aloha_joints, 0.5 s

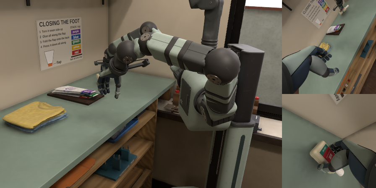R joints 143 23 -19 86 36 -15 24, 488 -582 842, 1 -9 -100, 25 -96 9, 53, tips 13 6 104, 18 72 106, 3 72 105, -10 72 102. L joints 160 44 48 110 37 -39 -56, 443 137 998, -2 -7 -100, -62 78 -5, 40, tips 13 -13 104, 18 -66 105, 3 -65 105, -11 -66 102. Torso joints 535. Base. Camera 445 1027 1331, -11 -93 -35, -99 10 4
[2.797, 0.775, 0.834, 1.913, 0.649, -0.679, -0.982, 0.49, 0.013, -0.013, 0.104, 0.018, -0.066, 0.105, 0.003, -0.065, 0.105, -0.011, -0.066, 0.102, 2.500, 0.403, -0.333, 1.502, 0.621, -0.263, 0.414, 0.66, 0.013, 0.006, 0.104, 0.018, 0.072, 0.106, 0.003, 0.072, 0.105, -0.010, 0.072, 0.102, 0.535, 0.000, 0.000, 0.000]

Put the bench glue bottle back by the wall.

[2.796, 0.775, 0.834, 1.913, 0.649, -0.679, -0.983, 0.49, 0.013, -0.013, 0.104, 0.018, -0.065, 0.105, 0.004, -0.065, 0.105, -0.011, -0.066, 0.102, 2.545, 0.579, -0.457, 1.368, 0.289, -0.231, -0.005, 0.48, 0.013, 0.023, 0.103, 0.018, 0.063, 0.105, 0.003, 0.068, 0.105, -0.010, 0.070, 0.102, 0.535, 0.000, 0.000, 0.000]
